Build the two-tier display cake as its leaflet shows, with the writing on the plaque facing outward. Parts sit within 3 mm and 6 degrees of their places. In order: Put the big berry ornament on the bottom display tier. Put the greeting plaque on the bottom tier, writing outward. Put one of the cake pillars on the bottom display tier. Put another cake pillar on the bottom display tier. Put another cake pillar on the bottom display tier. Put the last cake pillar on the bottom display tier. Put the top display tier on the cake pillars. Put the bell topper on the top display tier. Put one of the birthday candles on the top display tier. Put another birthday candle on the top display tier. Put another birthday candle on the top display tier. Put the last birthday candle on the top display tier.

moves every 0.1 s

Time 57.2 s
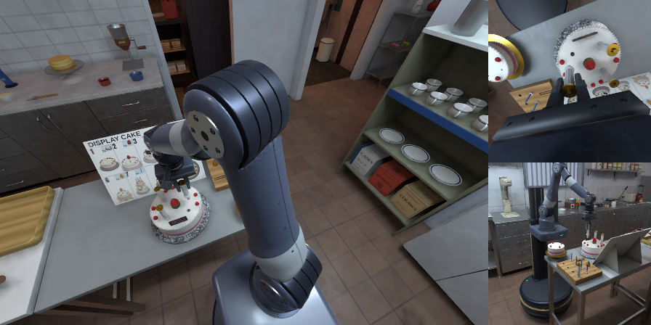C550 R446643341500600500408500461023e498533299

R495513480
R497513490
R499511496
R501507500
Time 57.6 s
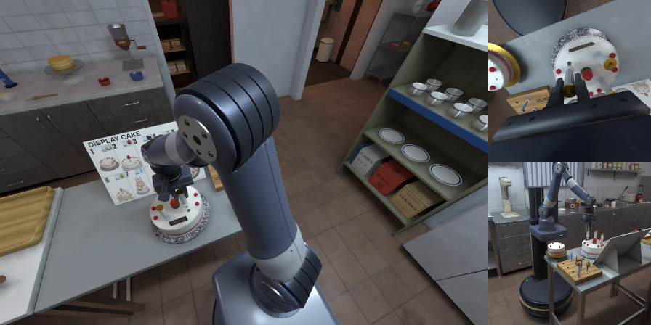C550 R445649337500600500408500461023e496534299

R501504500
hold
R501500500
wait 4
R502500500
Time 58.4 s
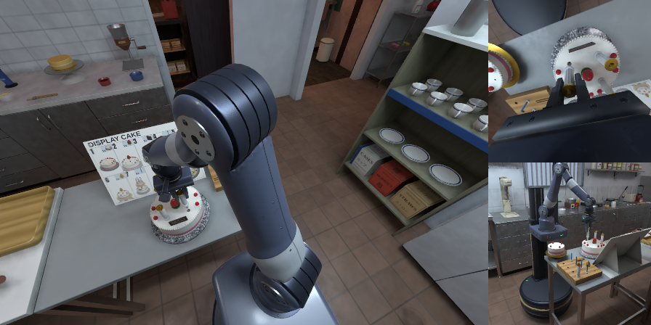C550 R445650337500600500408500461023e495534299

hold
hold
hold
R501506500
R500512499
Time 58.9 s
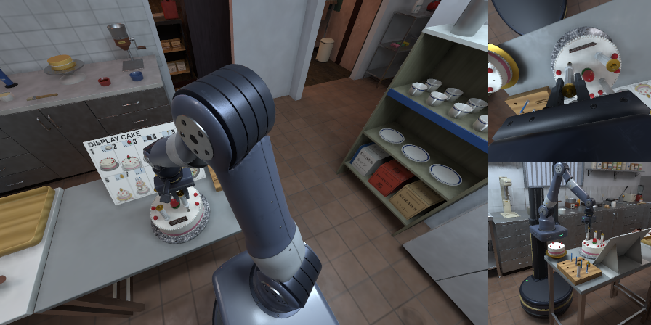C550 R445652337500600500408500461023e494535300

R500513499
R501511499
R501512500
R501514500
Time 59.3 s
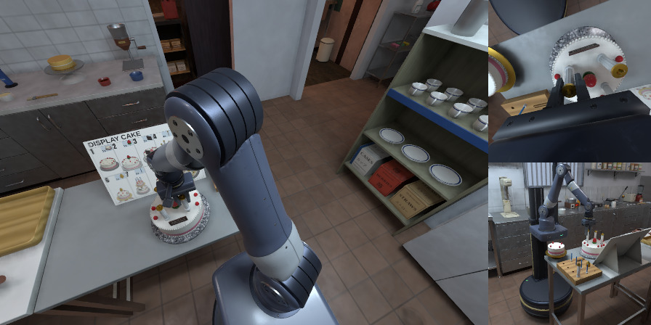C550 R445658337500600500408500461023e491537302

R501514500
R501512500
R501507500
hold
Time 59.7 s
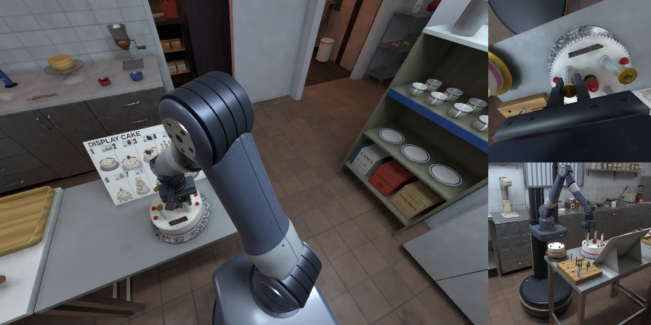C550 R445662337500600500408500461023e488539304

hold
R501500500500500500514
hold
hold
hold
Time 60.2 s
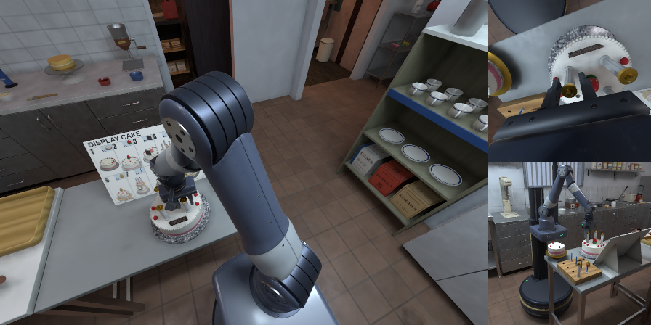C550 R445662337500600500408500461037e488539304

hold
hold
R501486499
R501471500500500500508
R503458503
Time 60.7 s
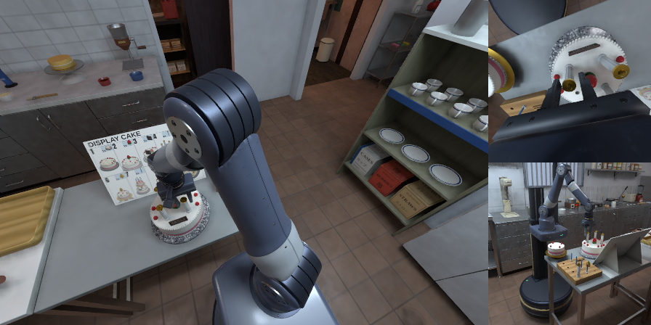C550 R445656337500600500408500461040e492536302

R505456509
R512470525
R518489540
R521500547500500500500
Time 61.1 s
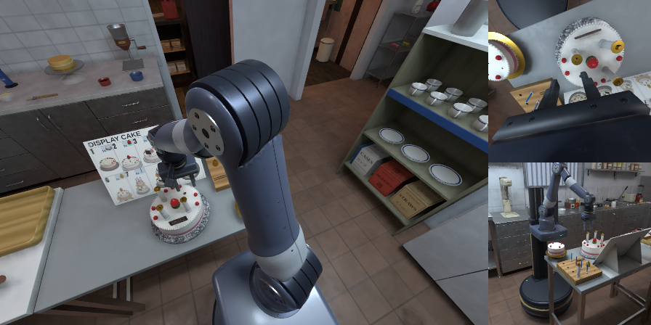C550 R449643348500600499408500461045e498534301

R521504548
R521505548
R522506549
R521506547
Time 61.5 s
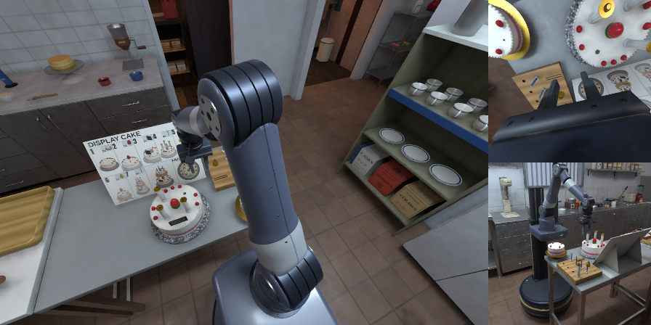C550 R457646369500600499408499461045e498538313

R522505548
R522505547
R521505548
R521505547
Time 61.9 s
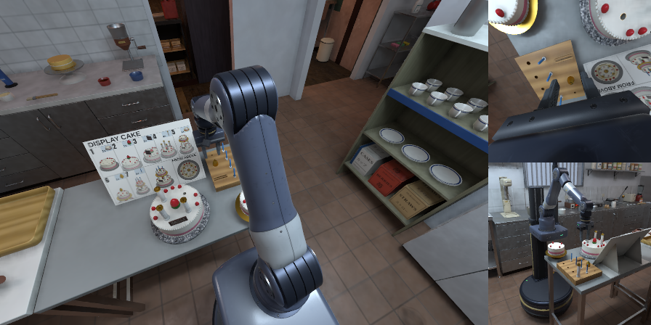C550 R466648390500600499408499461045e499545326

R521505548
R521505547
R521505547
R520504546
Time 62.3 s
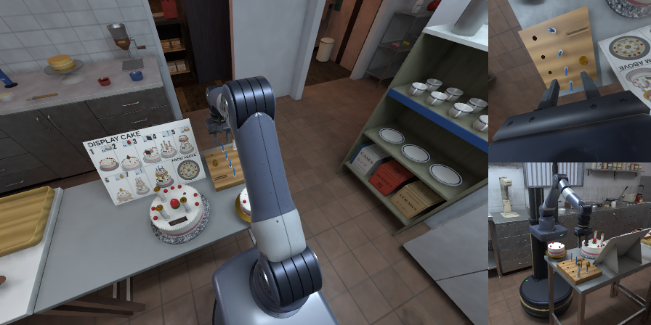C550 R475651411500600499408499461045e501556339

R520505546
R519505541
R518506538
R513510528
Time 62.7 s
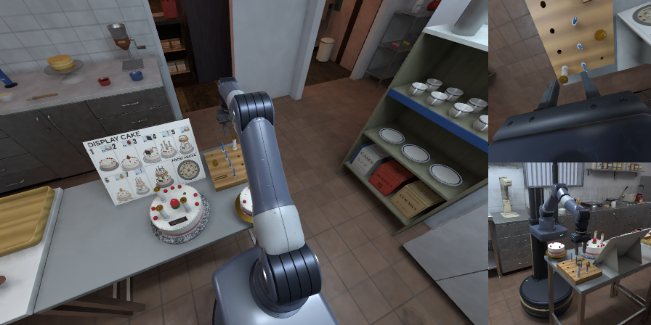C550 R483653431500600499408499461045e504571352

R508515519
R505515510
R502512504
R500508500
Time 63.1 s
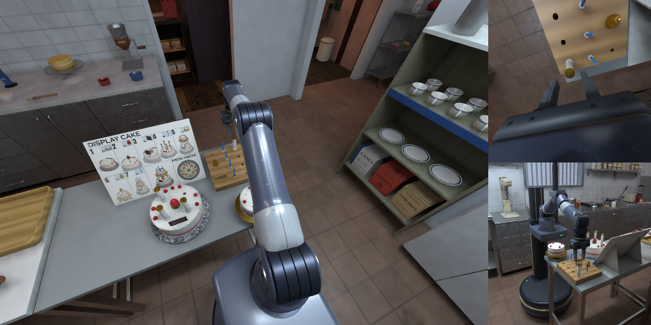C550 R485660436500600499408499461045e505580357

R500504500
hold
hold
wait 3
R500499498
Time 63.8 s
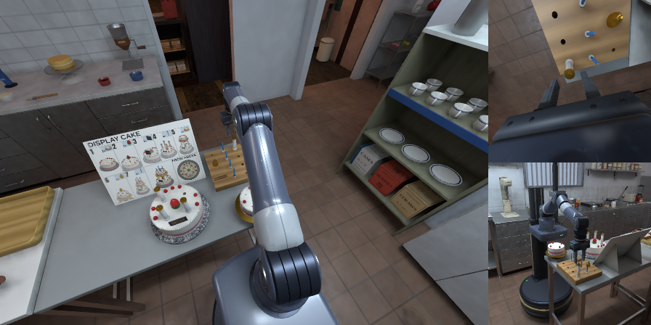C550 R485661436500600500408500461045e505580357

hold
hold
hold
R501510499
R501521498
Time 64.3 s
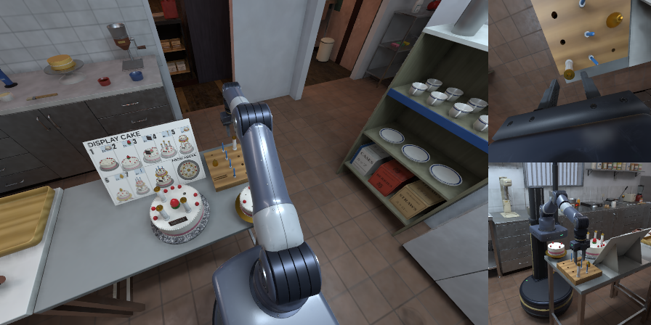C550 R485662436500600500408500461045e504581357

R501527499
R500524499
R500521499
R500515499501500500460
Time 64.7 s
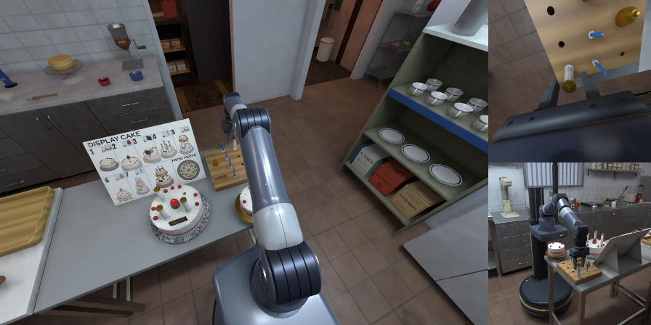C550 R485674436500600499408500461045e504585359

R501509499500500500460
R501502500500500500460
R501500500500500500465
hold
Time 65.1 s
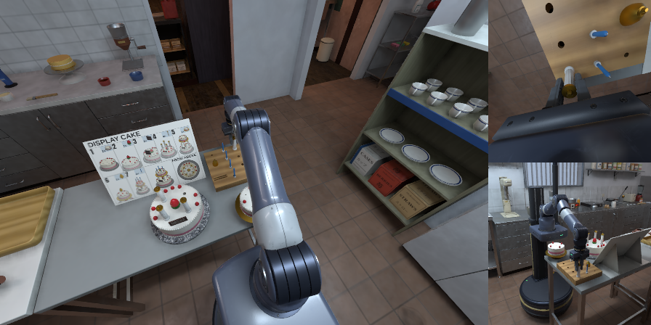C550 R485676436500600500408500461023e504586359

hold
hold
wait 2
R500486499
R500470498
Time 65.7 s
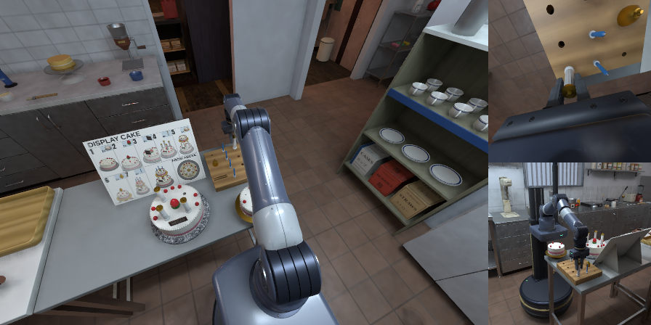C550 R485672436500600500408500461023e504585359

R499457496
R496452493
R490453483
R484461472
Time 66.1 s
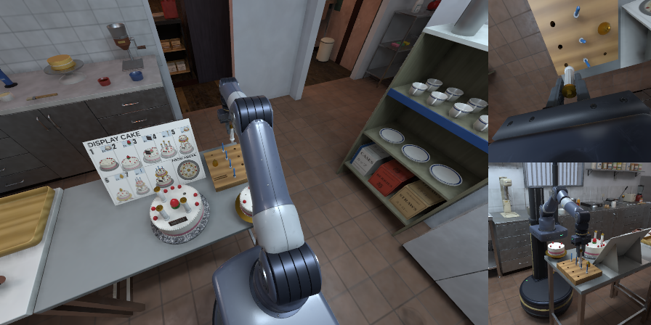C550 R481653431500600500408500461023e504573353

R478475463
R474486458
R473493456
R472495454
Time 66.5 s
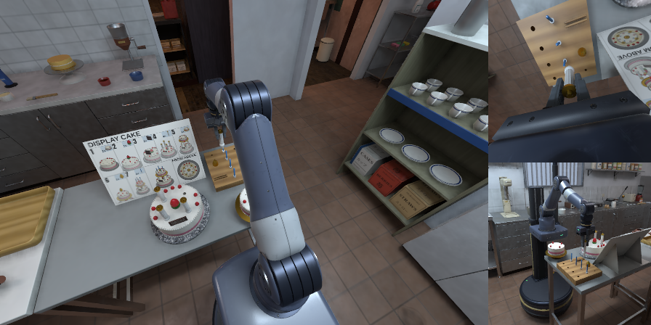C550 R470647412500600500408500461023e500558341

R473496455
R473495455
R474495456
R473496455
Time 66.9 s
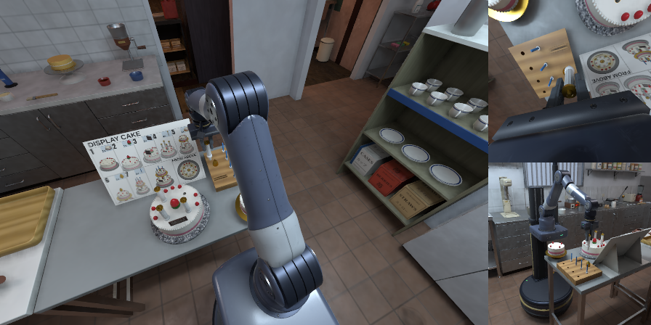C550 R458645392500600500408500461023e496548328

R473496455
R473495455
R473495455
R474496457
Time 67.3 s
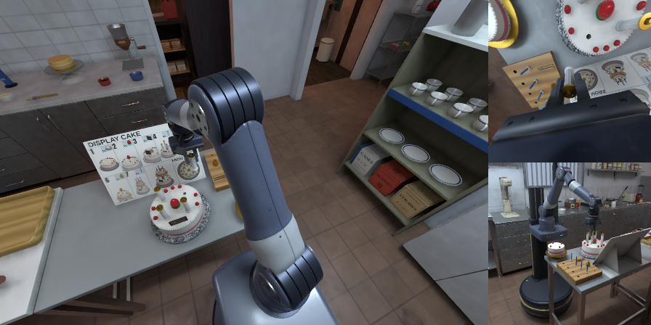C550 R446644373500600500408500461023e493542317

R476496460
R479498463
R483505471
R488511480
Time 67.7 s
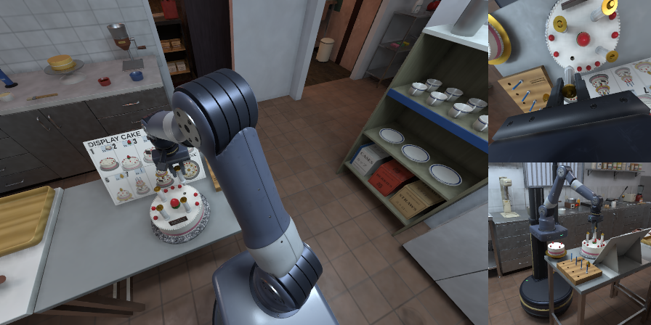C550 R438645358500600500408500461023e490540310

R494513489
R498512495
R500508498
R501504500
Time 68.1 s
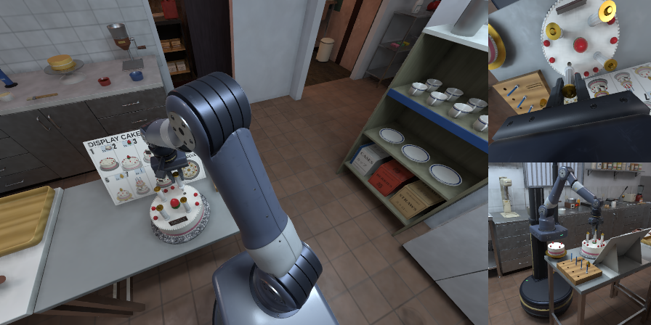C550 R436650356500600500408500461023e488541310

hold
R501500500
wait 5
R502499500
hold
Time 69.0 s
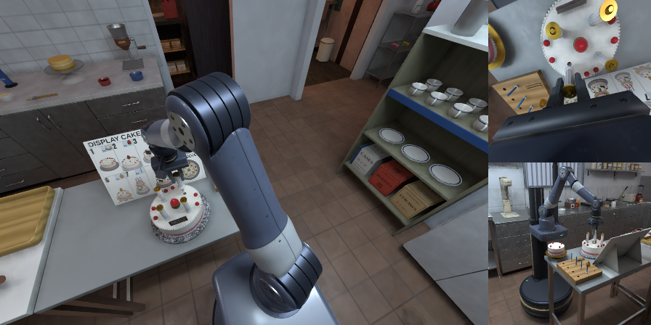C550 R436650356500600500408500461023e488542310

R502500500
hold
R501499500
R501500500
R501506499
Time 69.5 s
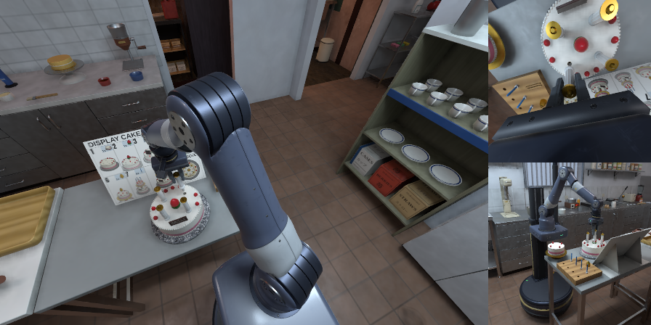C550 R437650357500600500408500461023e488542310

R501512498
R500512499
R501511499
R501512499
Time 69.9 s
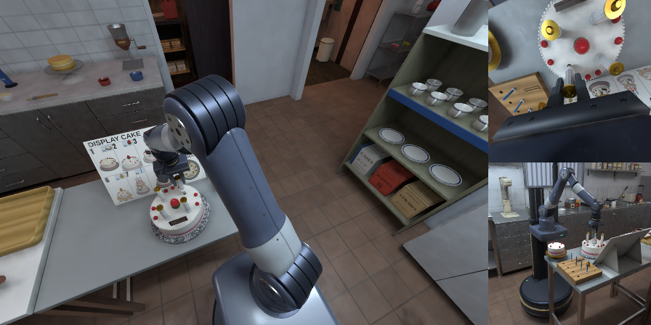C550 R436656356500600500408500461023e486543312

R501514500
R501514500
R501512500
R501507500
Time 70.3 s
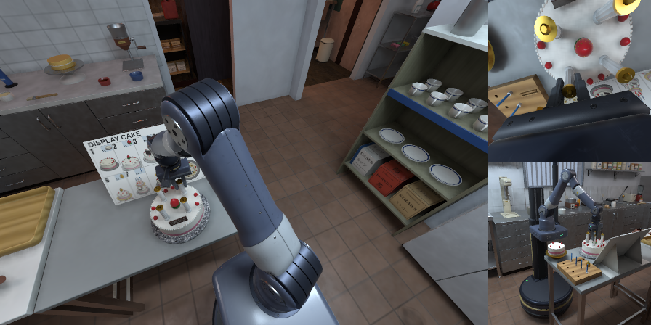C550 R436662356500600500408500461023e483546314

hold
hold
R501500499500500500514
hold
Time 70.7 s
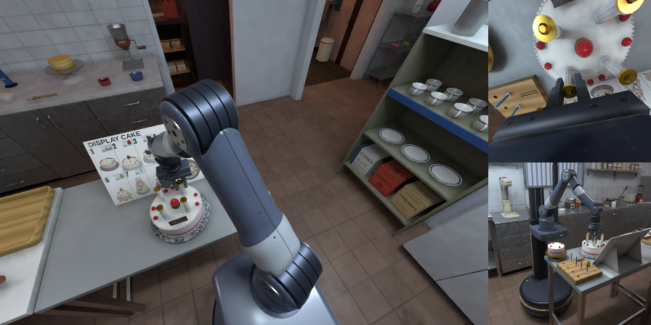C550 R436662356500600500408500461028e483546314

hold
R501499500
hold
hold
R501487500
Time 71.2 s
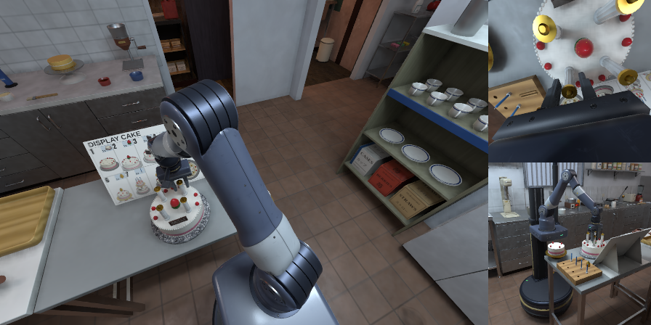C550 R437662356501600499408500461037e483546314

R501474500
R502466499
R502464499
R501469500
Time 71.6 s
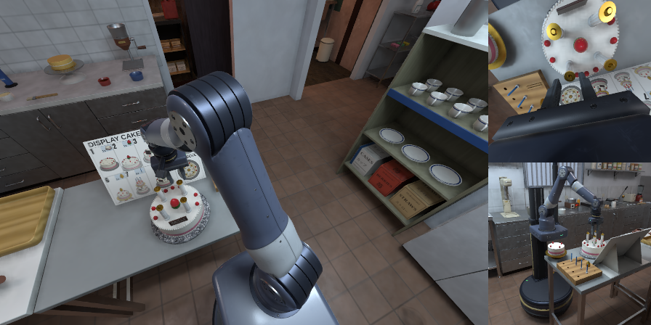C550 R436647356500600500408500461037e488541310

R501479500
R501490499
R501497499
hold
hold
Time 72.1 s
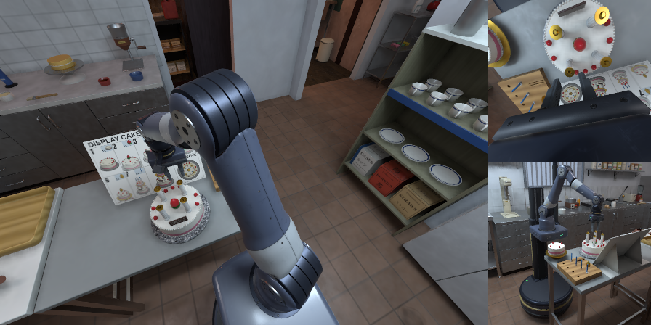C550 R436643356500600500408500461037e490540308

B497500500
B487500500
B473500500
B460500500
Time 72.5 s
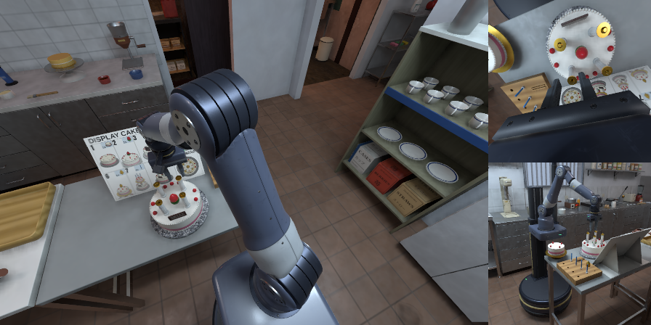C550 R437644355500600499408500461037e489539309

R502498498 B451500499
B444500499
B441500500
B440500500
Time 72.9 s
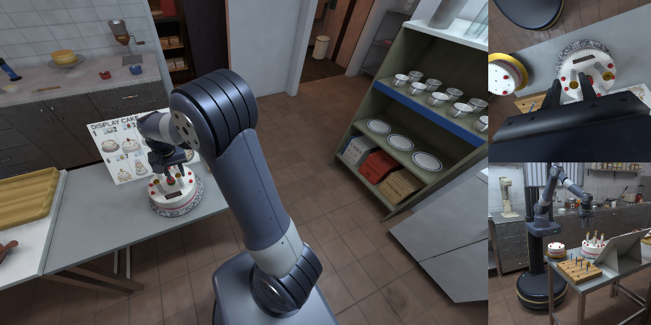C550 R437643356500600500408500461037e489539311

B445500500
B453500500
B463500500
B476500500
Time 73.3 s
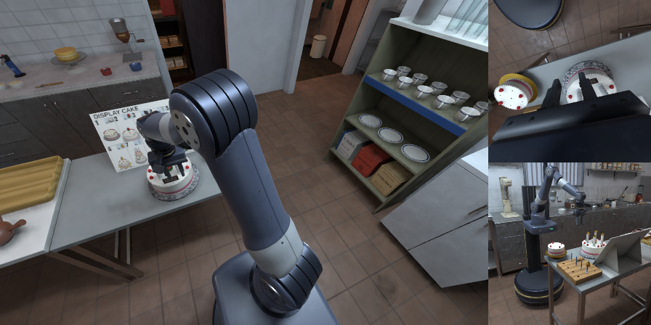C550 R436643356500600500408500461037e489540310

B488500500
hold
hold
hold
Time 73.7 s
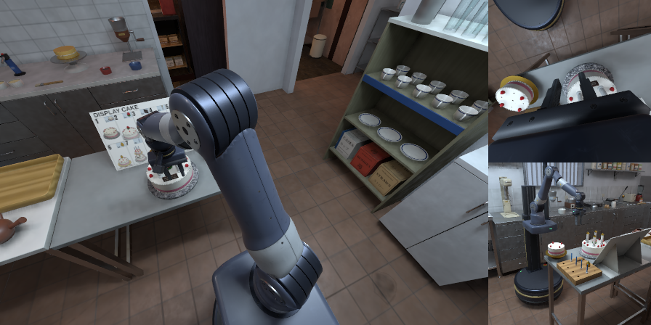C550 R437643356500600500408500461037e490540308

hold
R510500503504502501540
R520502508509505502540
R527502511513507504539
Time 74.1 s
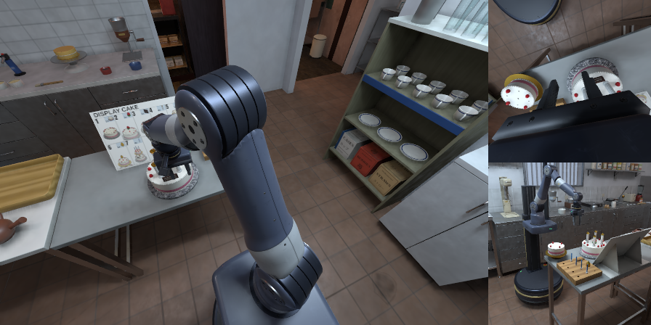C550 R442644359498600508406501465053e493538306

R530502513515507506500
R531502513516506507500
R530502513516506508500
R528501513516506509500
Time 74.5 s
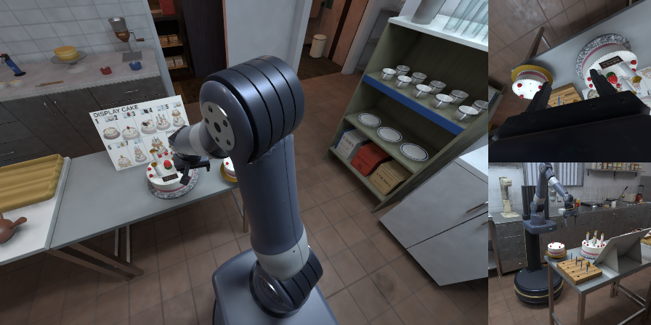C550 R454645365489594532403497475078e502533301

R527501512515505510500
R527501511513504512500
R527500511512505514500
R525500510510505515500
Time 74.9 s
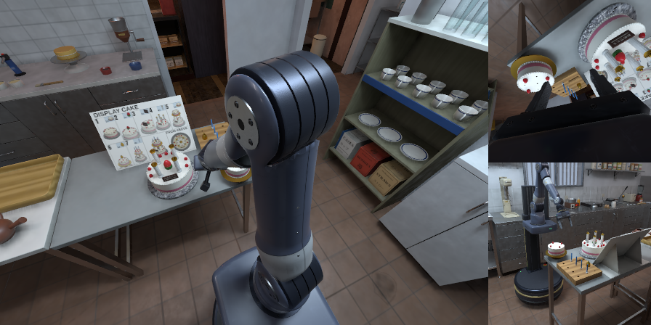C550 R466646370474583550404482480078e509530298

R525500510508505516500
R525500510506505516500
R524500510505505517500
R523500509503505517500
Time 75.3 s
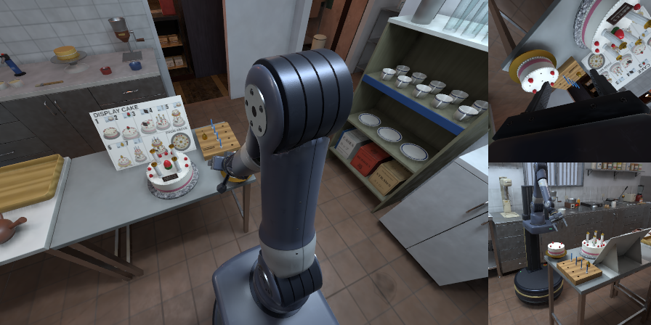C550 R476647374459570559410460485078e514531302

R522500508502505518500
R521500506501505518500
R520500507500505518500
R519500507499504518500
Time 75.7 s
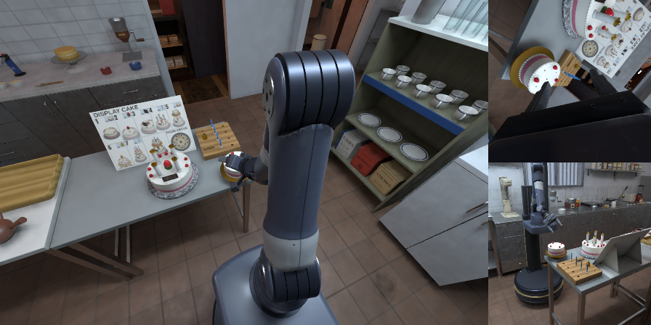C550 R484647377446557562423436491078e519533311

R519500506499504518500
R518500506499504518500
R518500506499503518500
R519499506499503518500
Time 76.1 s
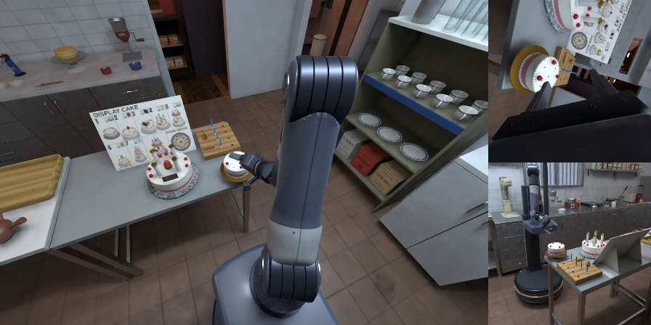C550 R492647380435542564444418497078e527539322

R519499506499503518500
R518500506499502518500
R518500506500501518500
R519499506500500518500
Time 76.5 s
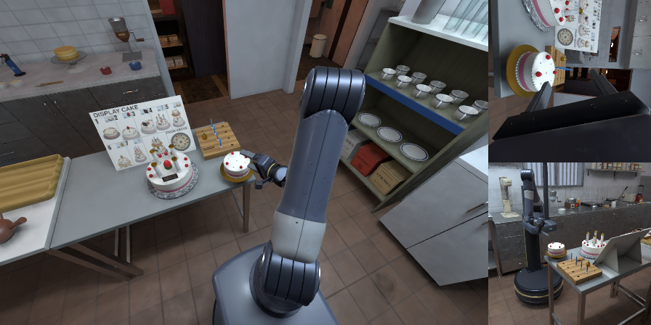C550 R500647383428524565468405499078e538547333

R520500506500500518500
R517503505500499517500
R513505503500498515500
R508506501500498512500
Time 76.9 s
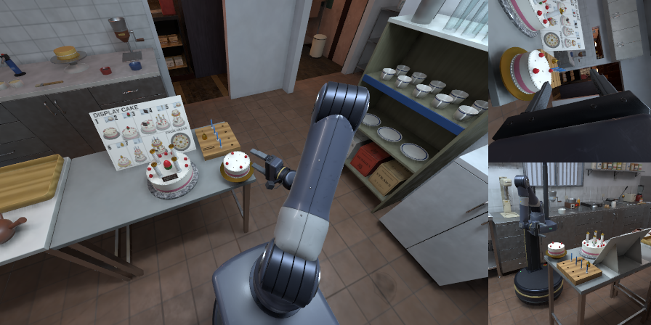C550 R507648385423506564492400500078e549559341

R505508501500498510500
R503510501500498506500
R502510500
R501508499
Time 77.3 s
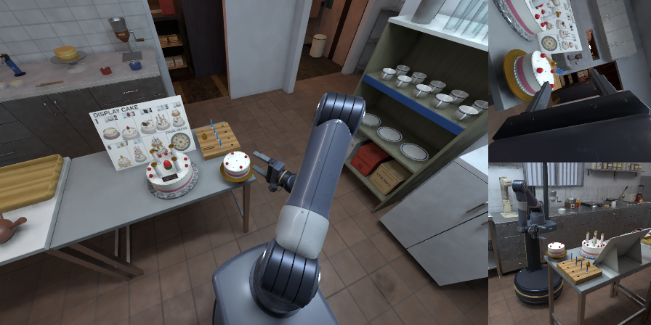C550 R508652385422500562500400500078e553567347

R500505499
hold
hold
R500500500
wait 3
R500500499
hold
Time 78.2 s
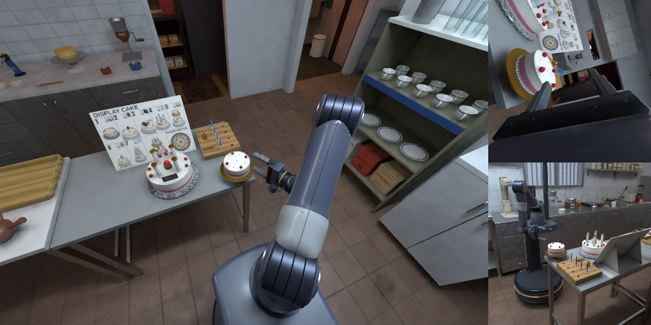C550 R508653385422500562500400500078e554568347

R499500498
R498500498
hold
R500500500
hold
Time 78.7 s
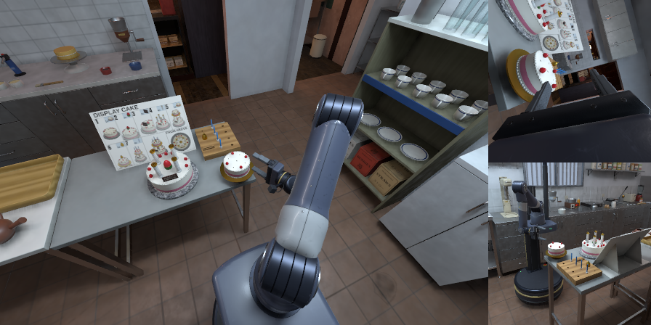C550 R508654385422500562500400500078e554568348

R500501500
R499510500
R499521500500501500500
R499530500
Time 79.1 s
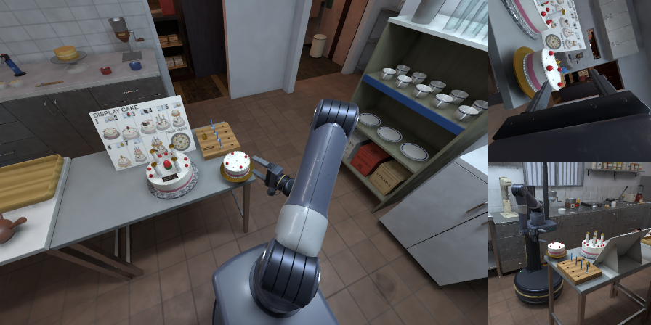C550 R508660385422500563500400500078e554573350

R499535500
R499537500
R499533500
R500526499
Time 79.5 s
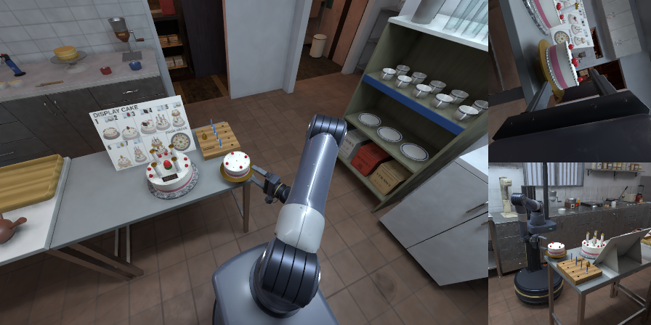C550 R507675385422500563500400500078e556590357

R499517500
R494509504
R489503509
R486500511
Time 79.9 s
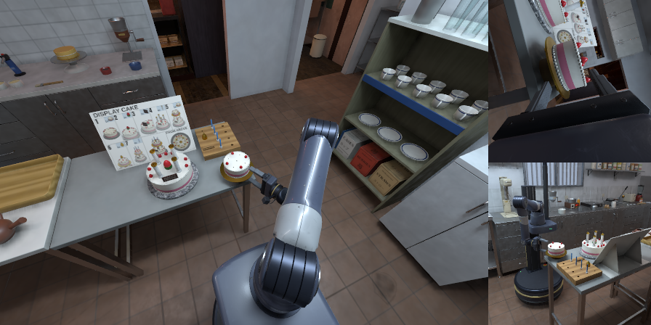C550 R504679388422500563500400500078e554594360

R486499511
R488499510
R490499508500501501460
R494499504500501501460
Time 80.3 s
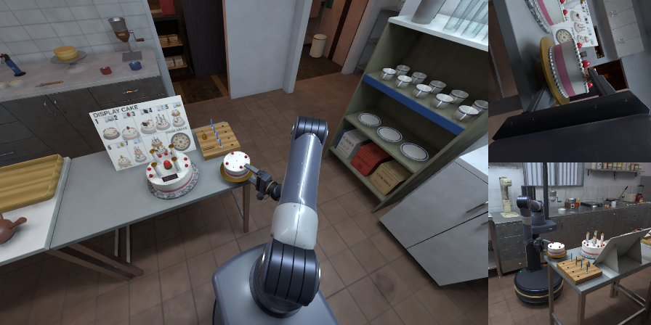C550 R499679392422500563500400500071e547594362

R497500501500500500460
R500500500500500499460
R500499500500500500460
R500500499500500500490
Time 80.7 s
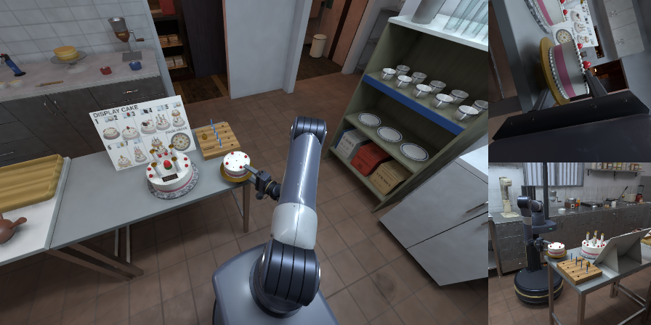C550 R499679392422500563500400500059e546594362

R500500499500500500490
R500499499500500500490
hold
hold
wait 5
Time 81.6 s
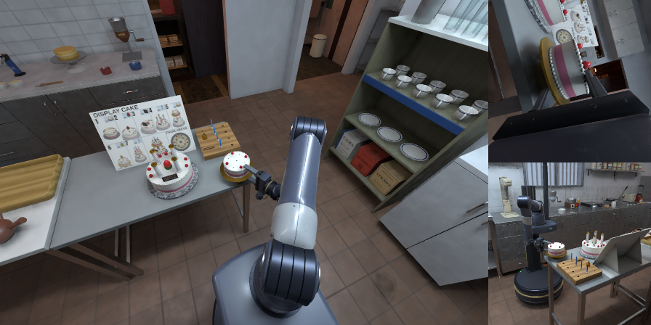C550 R499679392423500563500400500059e546594362

R500484500
R500468499
R498456499
R493450499
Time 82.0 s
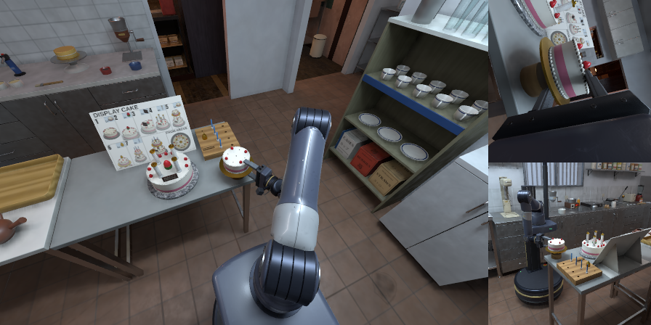C550 R498667392423501563500400501059e544582358

R483449497501501500500
R472453496
R462463495501501501500
R455473494
